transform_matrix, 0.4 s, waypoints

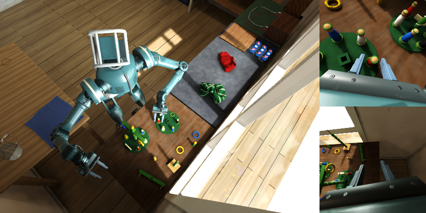R 493 -441 327, 63 20 -75, 31 -95 0, 46. L 395 60 37, 41 -49 -77, -77 -64 1, 46. Base. Camera 735 -302 1322, -30 32 -90, 67 74 4
right matrix: 0.711 0.308 0.632 0.493 0.231 -0.951 0.205 -0.441 0.665 0.000 -0.747 0.327; gripper: 0.046
left matrix: 0.497 -0.765 0.410 0.395 -0.585 -0.644 -0.494 0.060 0.642 0.006 -0.767 0.037; gripper: 0.046
base: 0.000 0.000 0.000

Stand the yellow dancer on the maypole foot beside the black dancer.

right matrix: 0.710 0.307 0.633 0.493 0.229 -0.952 0.205 -0.441 0.665 0.000 -0.746 0.327
left matrix: 0.498 -0.765 0.409 0.387 -0.585 -0.644 -0.493 0.073 0.640 0.006 -0.768 0.091
